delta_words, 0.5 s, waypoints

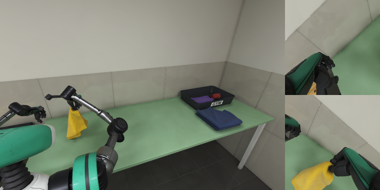R -456 483 762, -8 98 16, -32 -18 93, 0, tips 14 42 125, 22 54 127, 4 43 122, -12 47 121, -27 49 109. L -713 584 775, -4 98 17, 18 18 -97, 31, tips 15 -24 124, 21 -70 126, 4 -70 125, -13 -70 121, -27 -72 109. Base. Camera 774, 0 45 89, 100 -1 0

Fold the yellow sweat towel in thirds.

R right 8 up 6 near 6 ccw 1 tipright 1t506537479i496475488m501497498 L right 0t500500500i500500500m500499500r500500500l500501500 B500500500
